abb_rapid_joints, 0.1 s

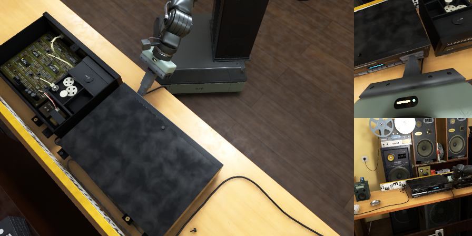R joints -82 15 -30 -58 48, 251 650 71, 50 46 -73, 68 -73 0, 0. Torso joints 519. Camera 125 1115 910, 1 -40 -92, -100 2 -2
MoveAbsJ [-82.2,15.5,-30.5,-58.1,48.3], vmax, fine, tool0;
g_MoveTo 0.0;
Set_torso [518.6];

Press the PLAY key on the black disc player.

MoveAbsJ [-81.9,20.1,-30.3,-57.9,48.1], vmax, fine, tool0;
